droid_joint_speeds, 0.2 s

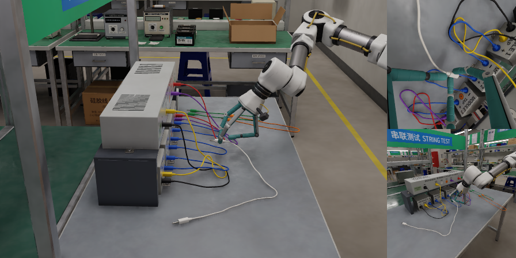R joints 119 45 -122 123 54 -63 90, 698 -153 854, 57 0 -82, 82 -1 57, 12, tips 0 -16 168, 10 3 197, -10 2 197. Torso joints 222. Base. Camera 736 1152 1460, 4 -92 -40, -100 -4 0

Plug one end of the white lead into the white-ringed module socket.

[-0.23, -0.39, 0.05, -0.81, 0.17, 0.31, -0.30, 1.00, 0.000, 0.000, 0.000, 0.000, 0.000, 0.000, 0.000, 0.000, 0.000, 0.001, 0.000, 0.000, 0.00]
